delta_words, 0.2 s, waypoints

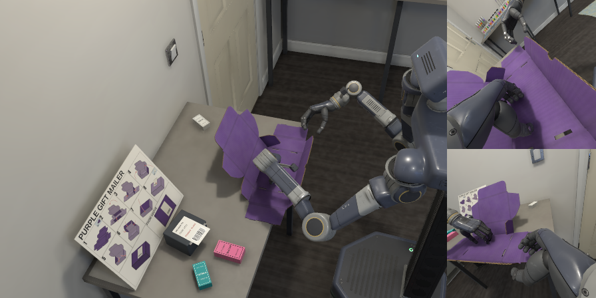R 235 1447 1404, -37 58 -73, -91 -7 41, 44, tips 15 17 124, 21 76 125, 4 76 125, -13 77 121, -27 79 109. L 60 1488 1205, -6 100 1, -28 -1 -96, 60, tips 15 -9 125, 21 -84 126, 4 -84 125, -12 -85 122, -27 -84 111. Base. Camera 2377, -7 74 67, 100 9 0

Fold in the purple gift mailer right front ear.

R right 38 down 7 near 26 tipleft 1t500500500m500500500r500500500l500500500 L right 2 down 14 near 2 tipnear 2 open 2t500500500i502496500m500500500r500500500l499497499 B500500500
